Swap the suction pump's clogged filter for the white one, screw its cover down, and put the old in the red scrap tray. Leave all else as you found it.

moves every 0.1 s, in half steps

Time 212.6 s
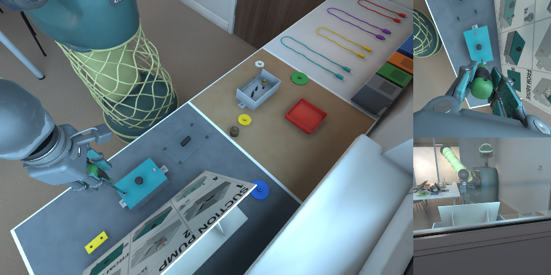C562 R442606281501600501512501401031e350493333

R501502502500608500500
R499502502500608500500
R500502500501608502500
R502504501501610502500e577464549
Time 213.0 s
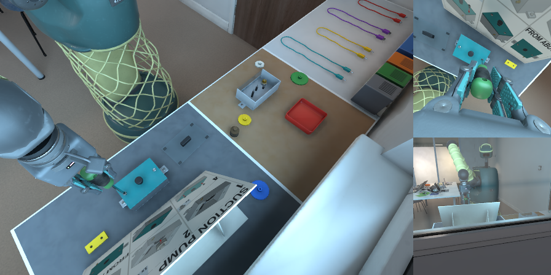C562 R442606281501600501435501424031e363483344

R501504502499608502500
R501504502499608502500
R501504502501608502500
R501504502501608502500e589482551
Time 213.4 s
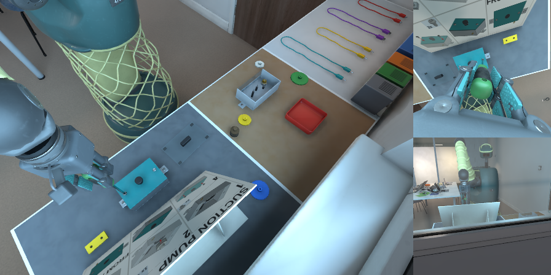C562 R442606281502600500400502495031e379476355

R501504502501610502500
R499506502501610502500
R501506502501608504500e594502550
R501506502501608504500
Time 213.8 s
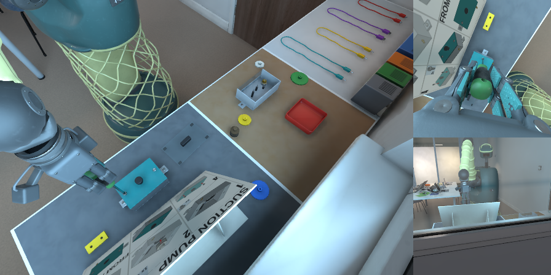C562 R442606281502600499429502570031e397474365

R499506502501608504500
R499506504501608504500
R499506504501608502500
R499508504501608502500
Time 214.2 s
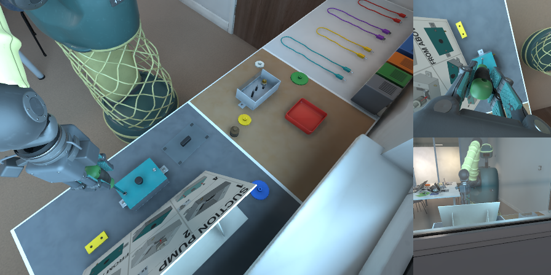C562 R442606281501600499503501600031e416478376

R499508504501600502500e584534535
R501508504501562504500e552524521
R501508504501522502500e525512507
Re511506499
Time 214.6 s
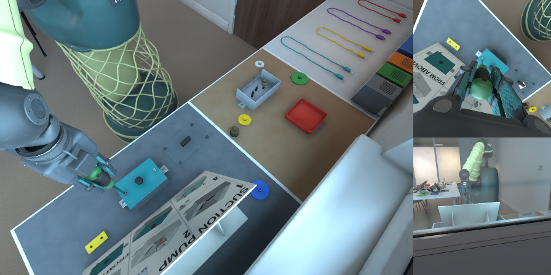C562 R442606281501600499541501591031e427482381

hold
R501506502
R501500502
R501492502501494502500
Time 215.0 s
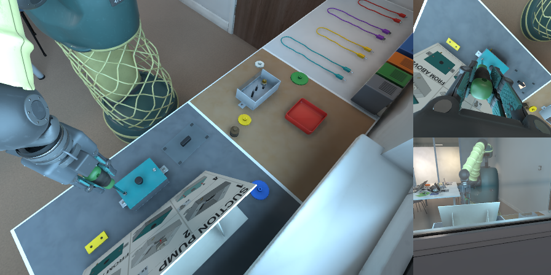C562 R442606281500600499540501591031e428482381

R501488502501472502500
R501486502502444501500
R499492502502414501500
R498496499502394501500e412472458
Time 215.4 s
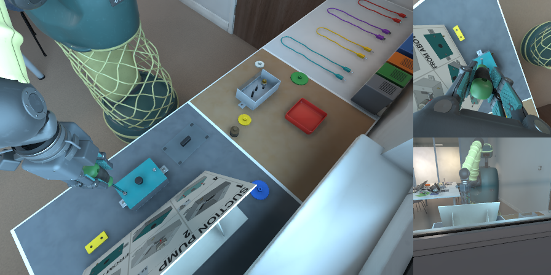C562 R442604282499600500492500600031e420478378

R500498500500386500500
R500496500501386498500
R500496500501386498500
R502498501501384498500
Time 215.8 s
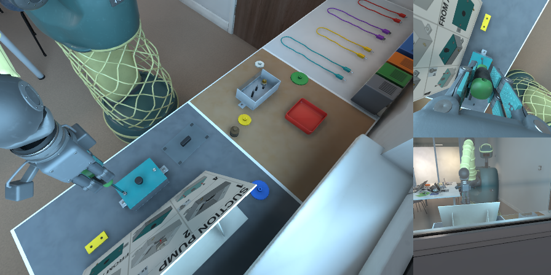C562 R442604281500600499419501558031e399474368

R500500500500384500500e405500446
R499498502500384500500
R499498502500386500500
R500498500500386500500e410522443
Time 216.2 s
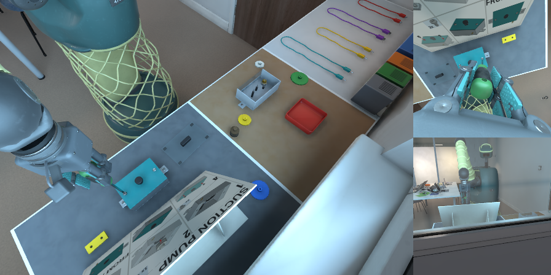C562 R442604281501600500403500475031e380475356

R502498501500384500500
R500498500500384500500
R500498500500384500500e417540443
R500498500500386500500
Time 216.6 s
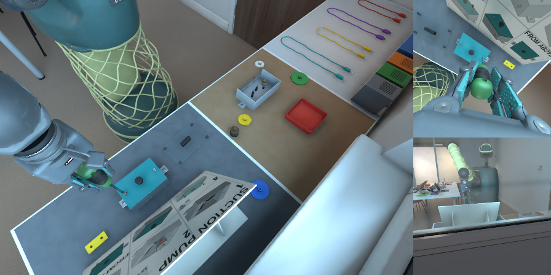C562 R442604281500600500458500409031e361482344

R500500500500386500500
R500500500500384500500
R499498502500384500500e437558451
R499498502500386500500
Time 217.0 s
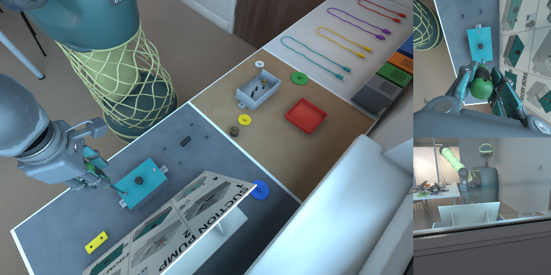C562 R442604281500600501542501409031e347493333

R500500500500388500500
R500500500500394500500e461552464
R499498502500418500500
R499498502500444500500
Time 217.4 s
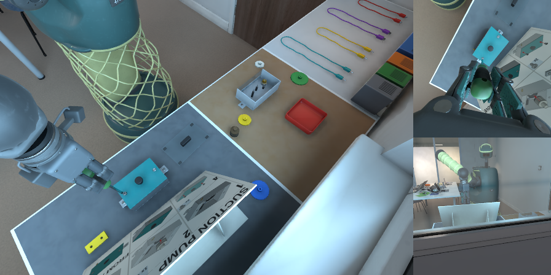C562 R442604281500600501591501457031e339504325

R501498502500472500500
hold
hold
R500498500500500500500
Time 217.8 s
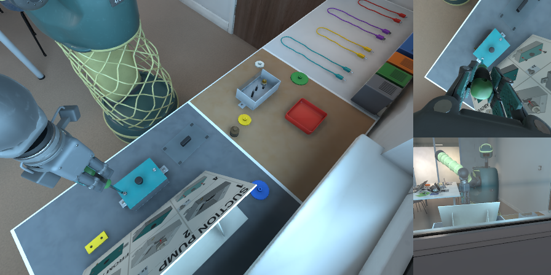C562 R442604281500600501594501465031e338505325

hold
R501500502
hold
hold
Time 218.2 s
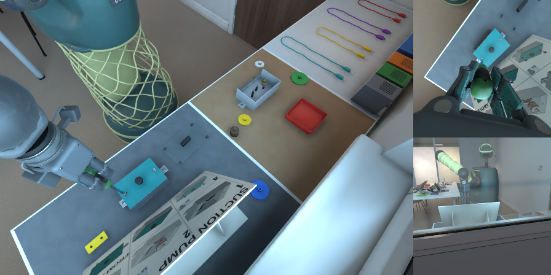C562 R442604281500600501594501465031e338505324

R501502502
R501506502
R501512502
R501514502500504500500
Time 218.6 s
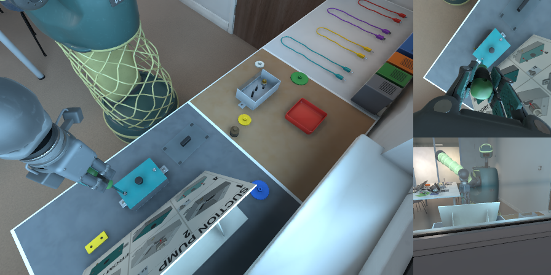C562 R442606281499600501593501464031e339506324

R502508501500526500500e506496502
R502502501500554500500e513480512
R501500502498582499500
R501500502498600499500e536452533
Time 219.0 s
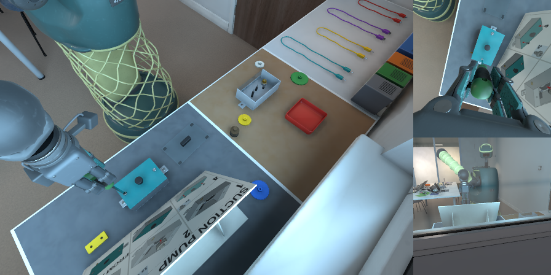C562 R442607281500600501567501426031e342501327

R502500501500606500500
R502500501499608502500
R500502500499608502500e556448543
R499502502499608502500
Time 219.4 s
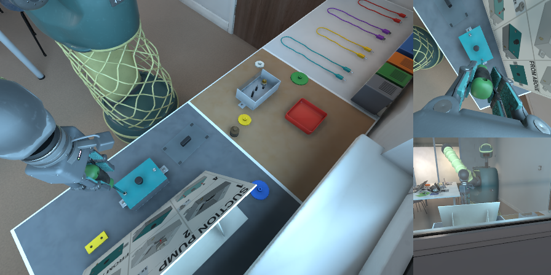C562 R442607281501600501492501400031e352491335

R499502502500608500500
R502502501500610500500e570458547
R501502502499610502500
R501502502501608502500
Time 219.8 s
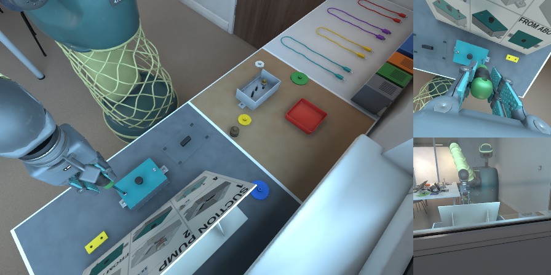C562 R442607281502600500421501439031e366481346

R499504502501608502500
R499504502499608502500e584478549
R501504502499608502500
R501504502501608502500
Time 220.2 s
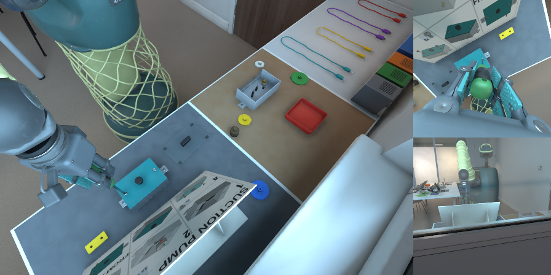C562 R442606281502600499401502516031e382475357

R502504501501608502500
R501504502501608504500
R499506502501608504500
R499506502501608502500e592512548
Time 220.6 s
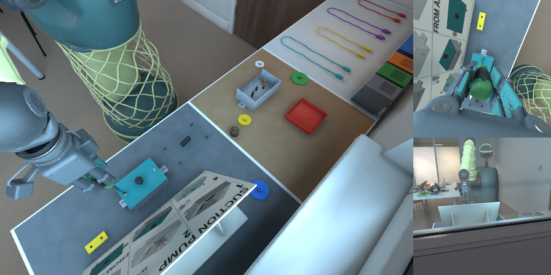C562 R442606281501600499445502583031e402475368

R499506504501608502500
R499506504501608504500
R499506504501608504500e592530541
R501506504501600502500
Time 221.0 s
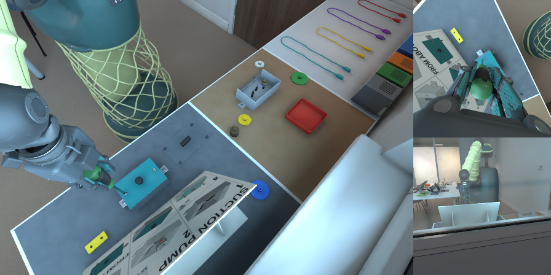C562 R442606281500600499523501597031e420479378

R499506504501562502500
R499506504501522502500
hold
hold
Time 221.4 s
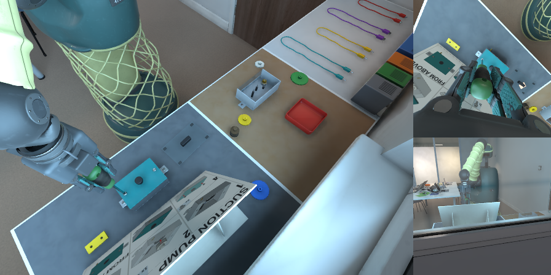C562 R442606282500600498541501591031e426481381

R499500502
R501492502501494502500
R501488502501472502500
R499488502502448501500
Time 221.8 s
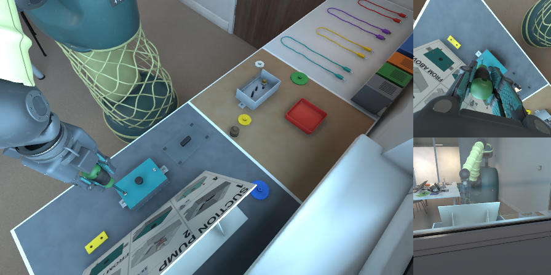C562 R442605282499600499528501596031e425480381

R498492499502422501500
R501496498502402501500
R502498501501396498500
R502496501501394498500
